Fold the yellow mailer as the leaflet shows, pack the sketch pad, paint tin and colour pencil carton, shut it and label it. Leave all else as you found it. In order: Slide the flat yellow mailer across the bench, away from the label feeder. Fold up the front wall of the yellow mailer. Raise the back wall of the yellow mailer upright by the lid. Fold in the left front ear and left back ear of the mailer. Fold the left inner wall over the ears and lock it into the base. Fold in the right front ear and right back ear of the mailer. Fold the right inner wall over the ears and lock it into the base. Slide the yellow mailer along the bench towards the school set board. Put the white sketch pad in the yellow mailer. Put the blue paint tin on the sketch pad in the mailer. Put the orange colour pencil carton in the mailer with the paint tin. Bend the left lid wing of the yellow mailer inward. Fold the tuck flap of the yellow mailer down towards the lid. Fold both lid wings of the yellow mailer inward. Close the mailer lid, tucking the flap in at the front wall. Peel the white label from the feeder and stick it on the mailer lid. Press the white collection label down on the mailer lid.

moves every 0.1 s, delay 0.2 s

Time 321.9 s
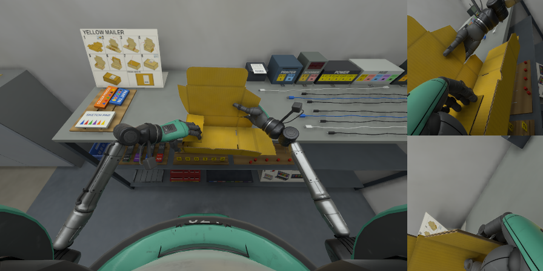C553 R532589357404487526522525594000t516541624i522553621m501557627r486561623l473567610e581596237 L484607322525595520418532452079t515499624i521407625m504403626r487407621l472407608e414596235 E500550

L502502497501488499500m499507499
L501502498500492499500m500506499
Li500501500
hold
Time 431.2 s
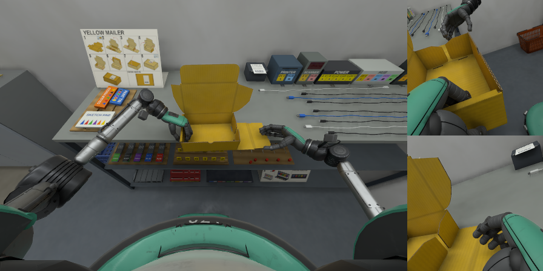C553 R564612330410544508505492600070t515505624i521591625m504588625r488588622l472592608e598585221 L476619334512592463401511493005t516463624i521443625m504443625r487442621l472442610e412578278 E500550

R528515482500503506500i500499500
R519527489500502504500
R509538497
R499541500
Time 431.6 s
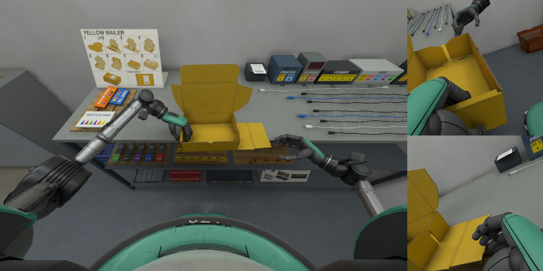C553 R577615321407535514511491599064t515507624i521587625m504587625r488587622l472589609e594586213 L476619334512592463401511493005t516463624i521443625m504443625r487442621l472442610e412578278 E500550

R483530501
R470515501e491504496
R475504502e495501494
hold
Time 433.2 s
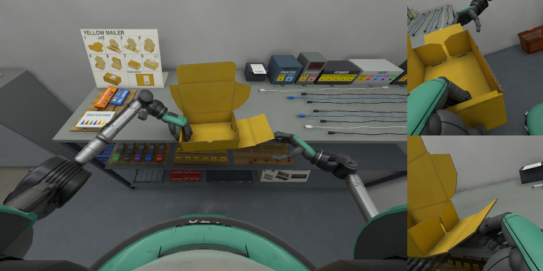C553 R569614324414550509493471595064t515507624i521585625m504587625r488587622l472589609e593588216 L476620334513592463401511492005t515463624i521443625m504443625r487442621l472442610e412578278 E500550

R490483512516486491500
R488484513515486491500
R487484513515486492500i500502500
R484485513515485492500 Lr500501500
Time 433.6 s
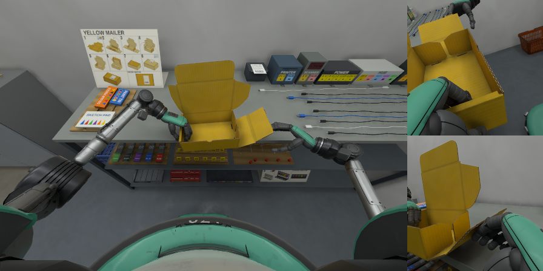C553 R565607327420560507472453584064t515507624i521585625m504587625r488587622l472589609e594588223 L476620334514592463401511492005t515463624i521444625m504443625r487442621l472442610e412578278 E500550

R483486513515485493500
R481488514515484493500
R480489514515484494500i501503500
R478490514514484494500
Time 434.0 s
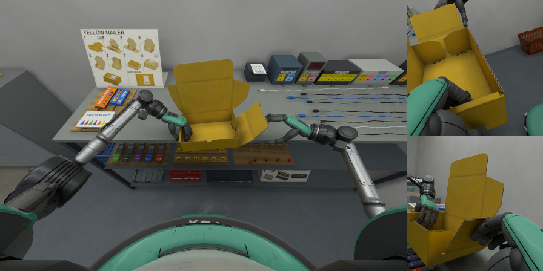C553 R560601332426567504451441564064t515507624i521585625m504587625r488587622l472589609e595588234 L476620334513592462401511492005t515463624i521444625m504443625r487442621l473442610e412578278 E500550

R477491514514484495500
R475493514514483495500
R474495513514483495500
R472497512513484496500i499502500
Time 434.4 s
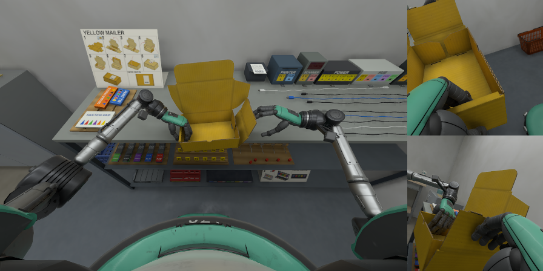C553 R552597336431572502434435538064t515507624i522586625m504587625r488587622l472589609e594587246 L476620334513592462401511492005t515463624i521444625m504443625r487442621l473442610e412578278 E500550

R470500511512485497500
R470502510510486495500
R471503508508489492500
R474505505504494486500
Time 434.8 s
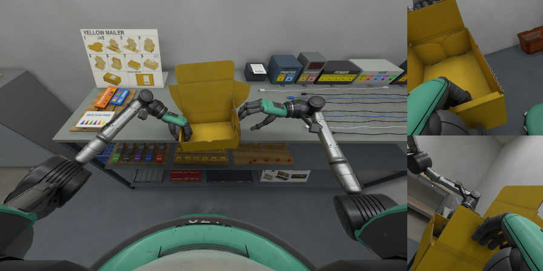C553 R541596340435576500425435510064t515507624i521586625m504587625r488587622l472589609e590586259 L476620334513592462401511492005t515463624i521444625m504443625r487442621l473442610e412578278 E500550

R476509503502498482500
R480514502500500481500i500503500
R483517501500500483500
R489513501500500489500i500499500
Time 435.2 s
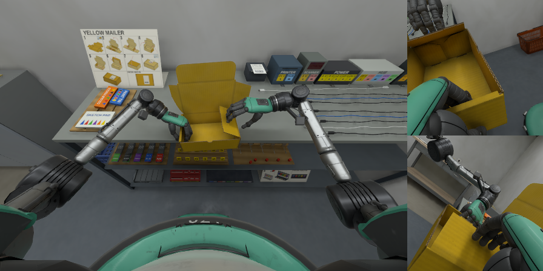C553 R532599342451587500413451499064t515507624i521587625m504585625r488587622l472589609e587584265 L476620334512592462401510493005t515463624i521444625m504443625r487442621l473442610e412578278 E500550

hold
R499502502i500498500m499501501
hold
Rm500501501
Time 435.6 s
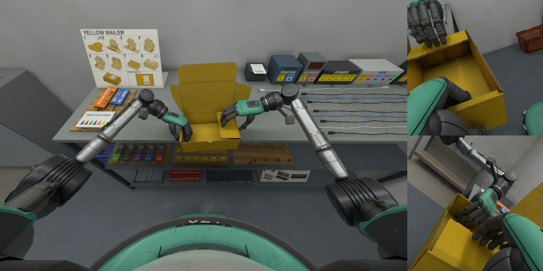C553 R529603341463593500407463499064t515507624i521587625m504586625r488587622l472589609e587583267 L476620334512592462401510493005t516463624i521444625m504443625r487442621l472442610e412577279 E500550

R498505501500499498500t500506500i500495500m500495500r500495500l500495500
R495511500500498495500
R494515499500497492500t500506500i500495500m500495500r500495500l500496500
R494516500499498490500t500500501i500495500m501495500r500495500l500496500
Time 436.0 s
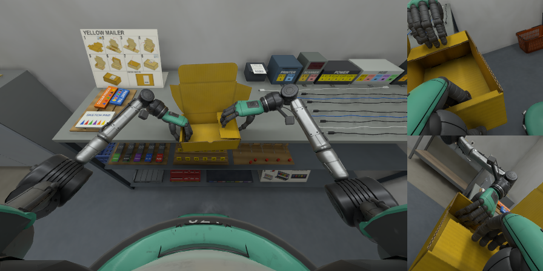C553 R528604341464593500407464498059t515510624i521584625m504585625r488584622l472585609e587583267 L476620334512592462401510493005t516463624i521444625m504443625r487442621l472442610e412577279 E500550

R496517501499499490500i500495500m501495500r500495500l500495500
R498518501499500491500i500495500m500499500r500495500
R502516502498500493500t501499500i500499500m500501500r500495500l500496500
R505515502498500493500t501507500i500498500m500498500l500496500
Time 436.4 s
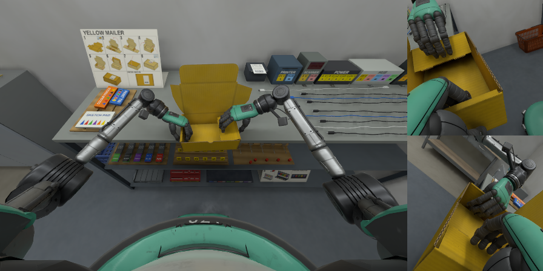C553 R528610341476597499403476497055t515508625i521577625m504579625r488578622l473580609e586582268 L476620334511592462401510494005t516463624i521443625m504443625r487442621l472443610e412577279 E500550

R506513503498500493500i500498500
R507511503498500493500t500507500i500496500m500497500l500498500
R507508503497500494500t500506499i500494500m500495500l500496500
R506506503498500494500t500506499i500494500m500495500l500495500
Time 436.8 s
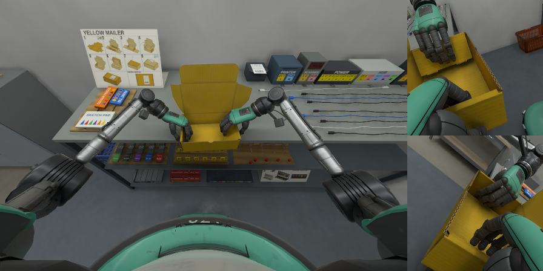C553 R530615341485599496401485497048t516514625i521576625m504578625r488575622l473576609e586582269 L476620334511592462401510494005t516463624i521443625m504443625r487442621l472443610e412577279 E500550

R503504502t500505499i500493499m500495499r500499500l500495500
Rt500506499i500493499m500495499r500499500l500495500
R500501501499500500500t500506499i500493499m500495499r500499500l500496500
Rt500507499i500493499m500496500r500498500l500497500
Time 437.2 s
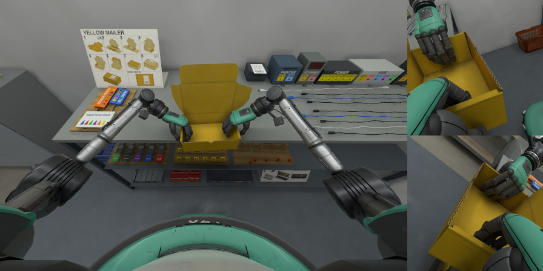C553 R533617341491599494400491497036t516521624i521571625m504572625r488574622l473570609e587580271 L476620334511592462401510494005t516463624i521443625m504443625r487442621l472443610e412577279 E500550

Rt500506499i500492499m500496500l500497500
Rt500506499i500492499m500495500r500498500l500497500 L499501502500500500500
Rt500507499i500491498m500494499r500498500l500497500
Rt500508499i500490498m500494499l500497500
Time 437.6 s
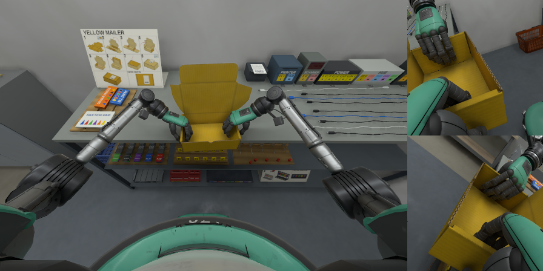C553 R533617341491599494400491497025t516528623i521567625m504569625r488572622l473566609e587580271 L476620334511592463401510494005t516463624i521443625m504443625r487442621l472443610e413577279 E500550

R500500500t501511498i500490498r500498499l500497500 L499501500
Rt501513497i500490498m500494499r500498499l500499500
Rt501514496i500488497m500493498l500498500 Lt501484494i499509497m500504498r501502499l500502499
R501501500t501516495 L497506499494497499500t502475489i499513495m500507497r501503499l500503499
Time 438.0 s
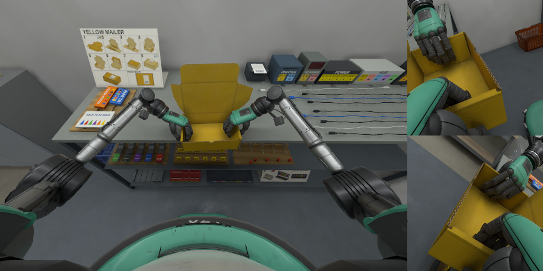C553 R533617341491599494400491497022t516528623i521565625m504566625r488569621l472563610e587580270 L477619334511593464401510495005t516462624i521443625m504443625r487442621l472442610e412577278 E500550

R502501499500500499500t501517495i499487497m500493498r500499500 L495510497490496499500t503472487i499515494
R503502499499500498500t501518494i499487496l501498499 L495511497491496500500t503471487m501508497
R504503500498500497500t502519494i499485495m501492497l501497499 L495512497t504471486m501507497r500503499
R505504501497500496500
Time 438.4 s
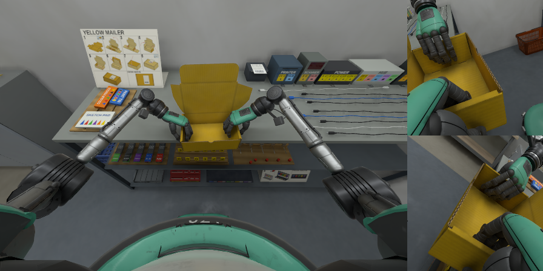C553 R533617341491599494400491497021t515529623i521565626m503566626r488568621l472563610e587580271 L476619334512591461401510493004t515463624i521444625m504444625r488443621l471443609e413577279 E500550

R506503501497500496500t502520494i499483495m501490497r500499500l501498500
R506503501498500496500
R506504501498500497500t502521492i499481493m500489496r500498500 L495512497491496499500
R506504501497501501500
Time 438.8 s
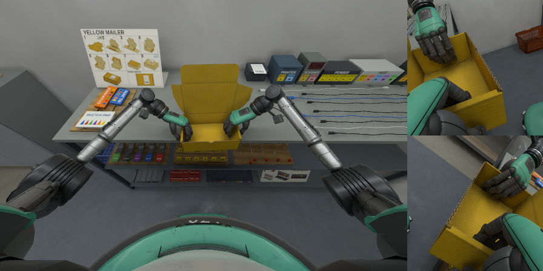C553 R533617341494599491400494497020t516531623i521566626m504567626r488568621l473564610e587580272 L477619334512592462401510494004t515462624i522444625m504443625r488443621l472443609e413577279 E500550

R507504501495502506500t503522491i500479493m501487496l500497499 L494512498
R507503501493502509500t503523491m501488496r500498500
R506503501493502509500
R504502501r500497500
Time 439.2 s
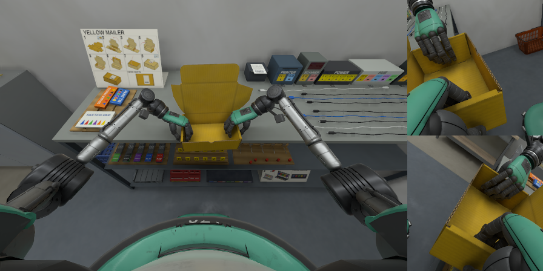C553 R534617341489599488401488498017t515532623i521564626m504566626r488567621l473564609e586580272 L477619334512592462401510494004t515462624i522444625m504443625r488443621l472443609e413578279 E500550

R502502501497501502500t503522491i499481493m500489496
hold
Ri499482494m500491498r500498500l500496499
R500501501
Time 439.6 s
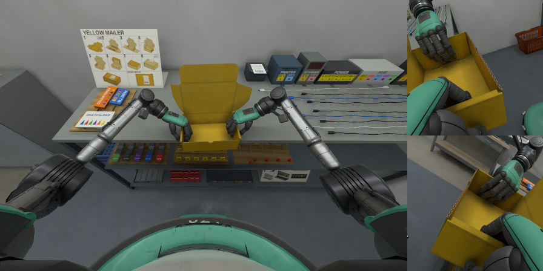C553 R535617341482597483402481500006t516538622i521558625m504559624r488564621l473562609e585580273 L476619334512592462401510494004t515462624i522444625m504443625r488443621l472443609e413577279 E500550

hold
Rt503521491i499483493m501492497r500498499
R500502501498500500500t502517494i499485495m501493498r500498500
R500503502494500499500t502515495i500487495m501494498r500499500l499499500
R499504503491500499500t502513495i500488495m500495498
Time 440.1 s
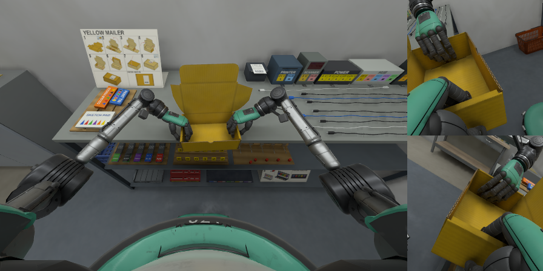C553 R535617341482597483402482500004t515538622i520556625m504557624r488562621l473561609e585580273 L476619334512592462401510494004t515462624i522444625m504443625r488443621l472443609e413577279 E500550

R499505503490501499500t502511496i500489496m500495498
R499506503489501499500t502511496
R499507503489500498500t502510497i500490497m500496499l500499500
R500509503488500498500i500491497m500497499
